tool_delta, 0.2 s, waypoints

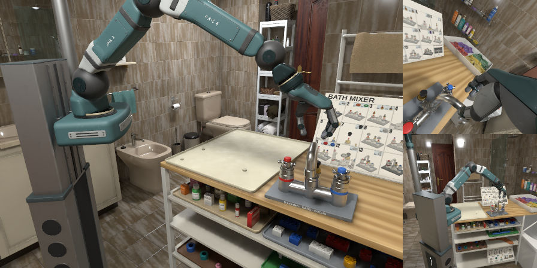R 296 234 694, 7 99 10, 89 -2 -46, 36, tips 15 21 124, 24 72 125, 6 72 125. Base. Camera 1359, -1 31 95, 100 4 0

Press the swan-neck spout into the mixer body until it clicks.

R499500504500500500499t501500499i500500500m500500499 B500500500
